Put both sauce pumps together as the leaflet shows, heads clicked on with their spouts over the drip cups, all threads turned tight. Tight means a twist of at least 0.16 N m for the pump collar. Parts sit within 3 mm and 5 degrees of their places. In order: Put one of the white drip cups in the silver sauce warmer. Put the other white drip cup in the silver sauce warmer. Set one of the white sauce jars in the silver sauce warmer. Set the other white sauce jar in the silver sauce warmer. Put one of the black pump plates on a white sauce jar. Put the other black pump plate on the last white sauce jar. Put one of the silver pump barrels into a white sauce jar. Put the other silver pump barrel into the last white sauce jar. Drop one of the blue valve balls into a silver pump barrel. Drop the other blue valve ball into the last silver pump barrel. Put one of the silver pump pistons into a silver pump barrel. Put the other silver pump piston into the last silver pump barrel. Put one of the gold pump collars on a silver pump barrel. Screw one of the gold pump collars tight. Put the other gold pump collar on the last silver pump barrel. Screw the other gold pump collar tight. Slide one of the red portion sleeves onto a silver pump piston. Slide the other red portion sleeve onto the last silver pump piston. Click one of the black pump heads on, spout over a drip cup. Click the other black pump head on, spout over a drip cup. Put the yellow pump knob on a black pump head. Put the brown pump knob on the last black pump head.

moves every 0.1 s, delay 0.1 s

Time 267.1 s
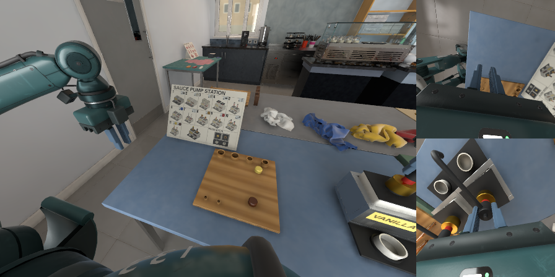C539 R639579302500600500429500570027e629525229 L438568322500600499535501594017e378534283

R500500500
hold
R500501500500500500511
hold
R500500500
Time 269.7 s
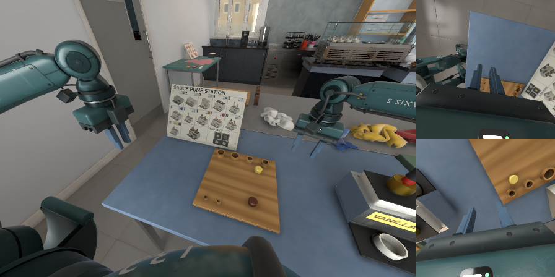C539 R580588333500600499418500558046e610521264 L438568322500600499535500594017e378534283

R464536518500497500500
R466537517501497500500
R468538516501496500500e473519522
R471537514500497500500e472519520
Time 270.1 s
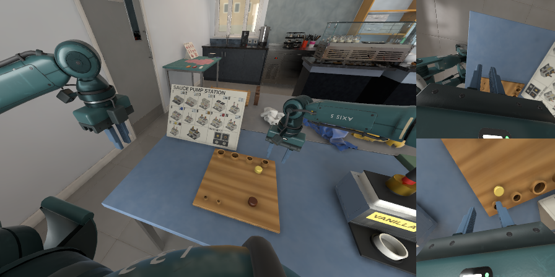C539 R564604340500600499415501553046e599529275 L438568322500600499535500594017e378534283

R477530511500498500500
R485521507501498500500
R493511504
hold
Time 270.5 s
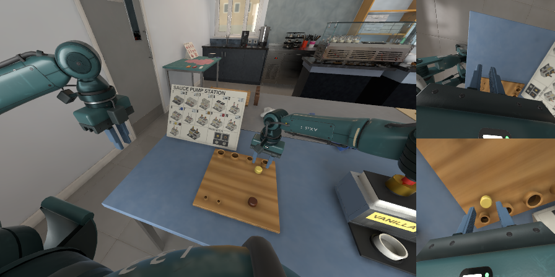C539 R556615345500600499413501550046e589537282 L438568322500600499535500594017e378534283

R500500500
hold
R501501500
R502507501
R503515502
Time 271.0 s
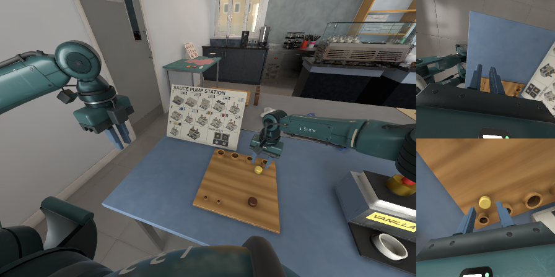C539 R556616345500600500413500550046e589538282 L438568322500600499535500594017e378534283

R502519501
R501520501
R500517500
R500512500
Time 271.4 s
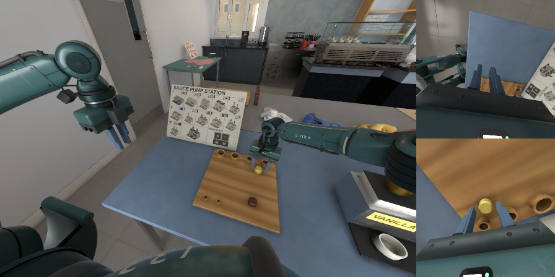C539 R557624345500600500414501550046e588542283 L438568322500600499535500594017e378534283

hold
hold
R500500500500500500460
R500500500500500500460
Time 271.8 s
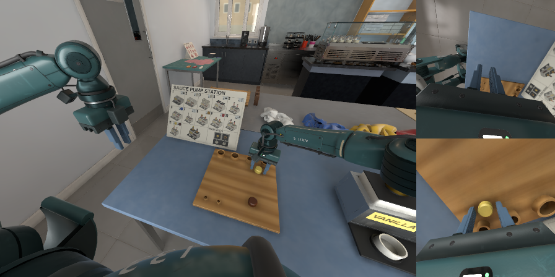C539 R557626345500600500413501550045e587544283 L438568322500600499535500594017e378534283

R500500500500500500460
R500500500500500500464
hold
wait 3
R502489499500501500500
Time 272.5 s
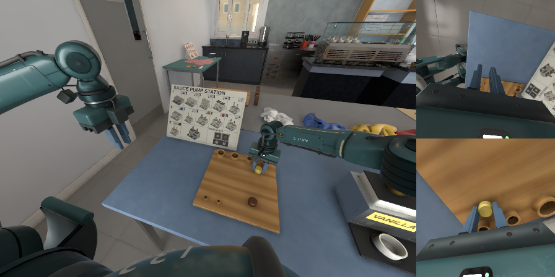C539 R557626345500600500413501550030e587544283 L438568322500600499535500594017e378534283

R505477498500502500500
R515466493500506500500
R526462487500510500500
R533459484500512500500
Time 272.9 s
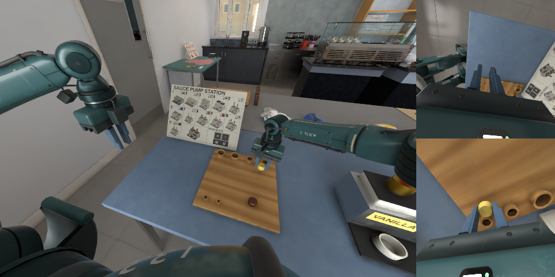C539 R560618344501600500416501554030e591539281 L438568322501600499535501594017e378534283

R535459483499513500500
R537461482499513500500e527475475
R539465481500512500500e526477473
R542468479500512500500
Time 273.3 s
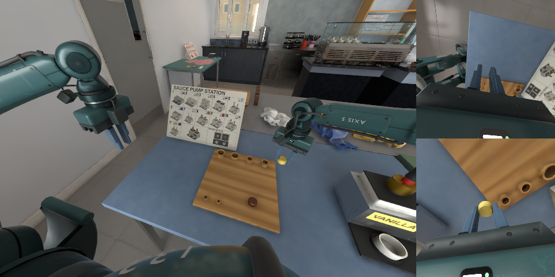C539 R576599336500600500429500570030e607525268 L438568322501600499535501594017e378534283

R545471478499513500500
R546473478499513500500
R546474478500512499500
R545474478500512499500
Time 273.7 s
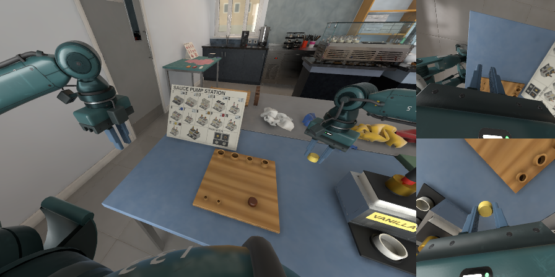C539 R595586326500600500443500582030e618521254 L438568322501600499535501594017e378534283

R545475477499512500500e515493470
R546475478499512500500e512493471
R546474478500512500500e511495473
R545474478500512500500e509496475
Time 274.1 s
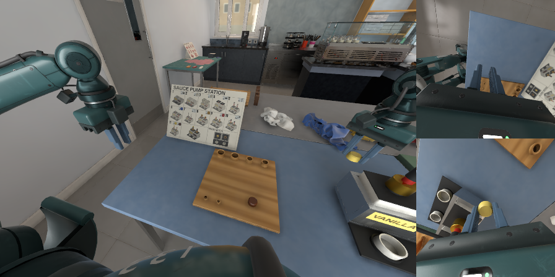C539 R615575316500600500459500591030e624518241 L438568322501600499535501594017e378534283

R545474478500512499500
R544475478500512499500
R542476480500511500500
R532482485500509500500
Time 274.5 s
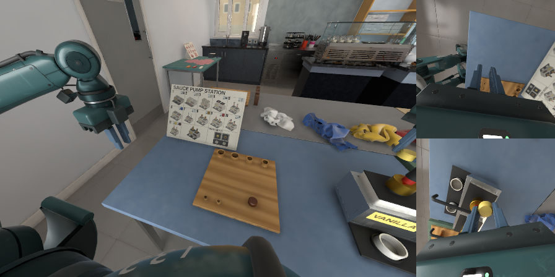C539 R634564307500600500476500597030e627517232 L438568322501600499535501594017e378534283

R520489490499506499500
R510494495
hold
R500500500500500500500
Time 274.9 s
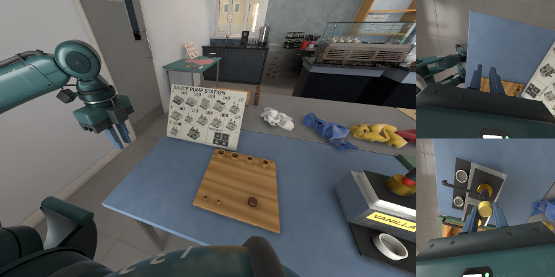C539 R642560303501600500483501599030e627517231 L438568322501600499535500594017e378534283

hold
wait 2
R497508499
R495515499
R495517499500500501500
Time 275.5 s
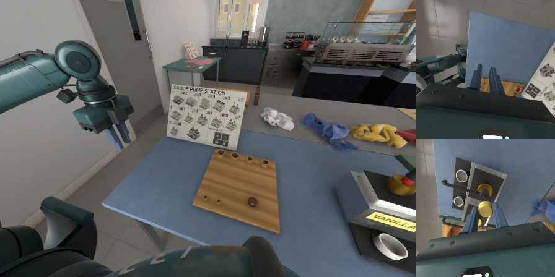C539 R641561303501600500483501599030e627517231 L438568322500600499535500594017e378534283

R496514499
R498511499
R499508500
R500507500
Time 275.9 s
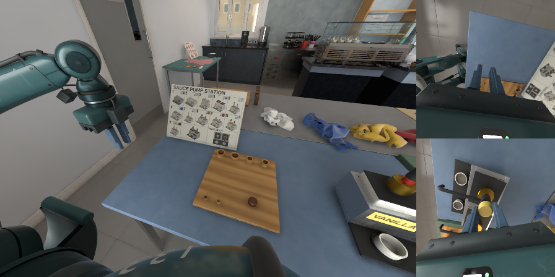C539 R639567302500600500483500599030e628520229 L438568322500600499535501594017e378534283

R500507500
R500508500e500499499
R500507501
R500504501
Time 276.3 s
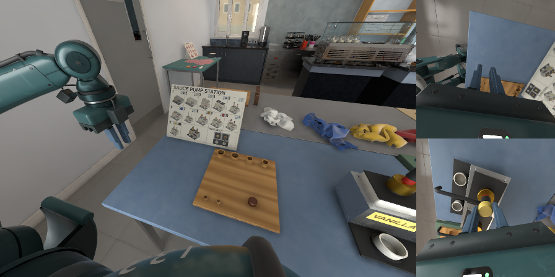C539 R639571302500600500483500599030e628520229 L438568322500600499535500594017e378534283

hold
hold
R500500500500500500512
hold
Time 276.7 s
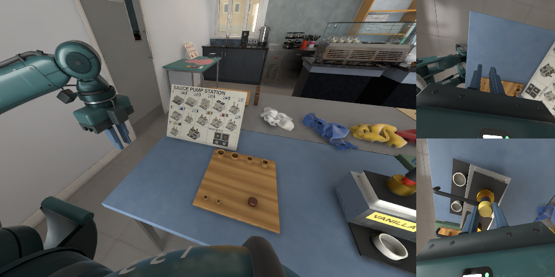C539 R639572303500600500483500599030e628520229 L438568322500600499535501594017e378534283

hold
hold
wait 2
R500489500
R495478500
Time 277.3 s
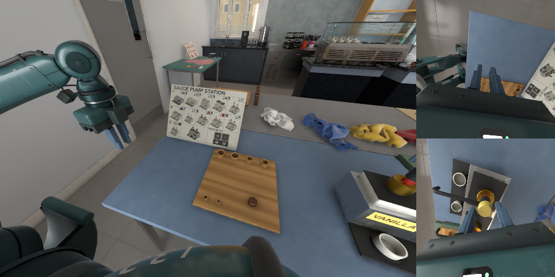C539 R639572303500600500483500599042e628520229 L438568322500600499535501594017e378534283

R476478501500501500500
R456487502500502500500
R446498502500503500500
R445507502500503500503e497494504
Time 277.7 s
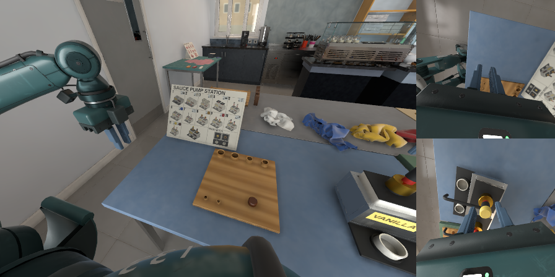C539 R630564303500600500484500599042e627518229 L438568322500600499535501594017e378534283

R448518502e497496508
R450527503500502501500e497499511
R452531503500503501500
R453532502500503501500
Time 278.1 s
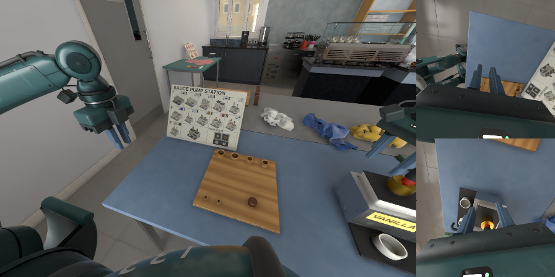C539 R607571304500600500488500599045e626516232 L438568322500600499535500594017e378534283

R453532502500502501500
R453532503500502500500
R452532503500503500500e487501529
R453532502e485501530
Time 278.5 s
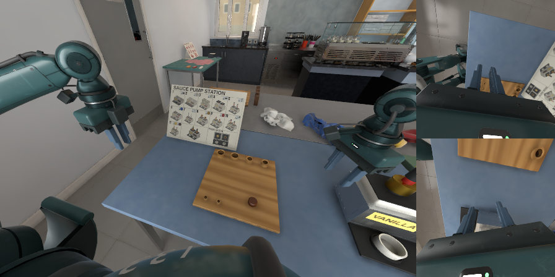C539 R587584305500600500492500600045e623518242 L438568322500600499535501594017e378534283

R453532502500502501500e483504532
R453531502500503501500e480506534
R453531502
R453532502500502500500
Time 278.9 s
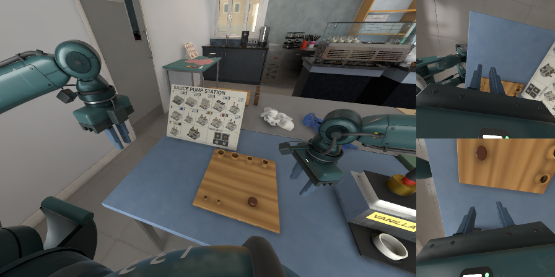C539 R566598306500600499496501600045e615519256 L438568322500600499535501594017e378534283

R454531503501502501500
R456529503501502501500
R465523502500502500500
R475516501500502500500
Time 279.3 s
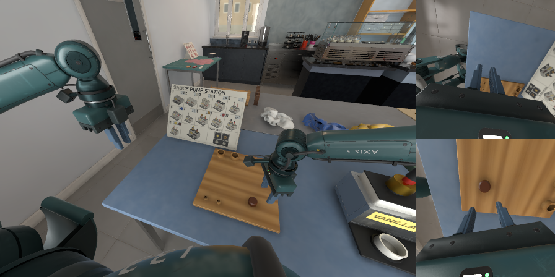C539 R545612308500600499499501600045e601526274 L438568322500600499535500594017e378534283

R488508501
R496503500
hold
hold
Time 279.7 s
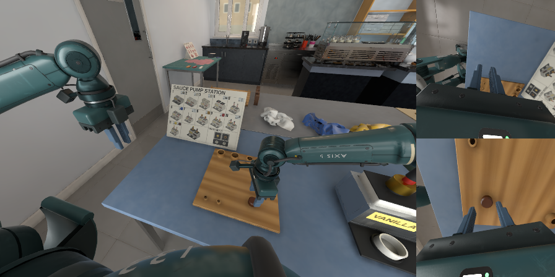C539 R540616308500600499500501600045e598527276 L438568322500600499535500594017e378534283

R501507501
R502515502e497504503
R502519502e496506504
R502519501e498510503
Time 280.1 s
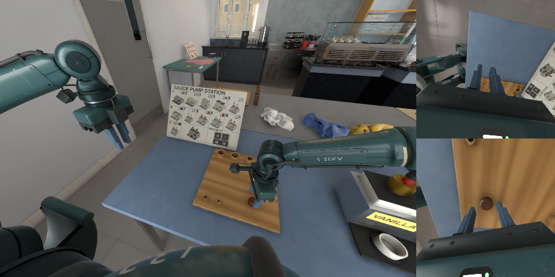C539 R540620308500600499500501600045e597529276 L438568322500600499535500594017e378534283

R501516500
R500511500
R499506500501500500500
R500502500
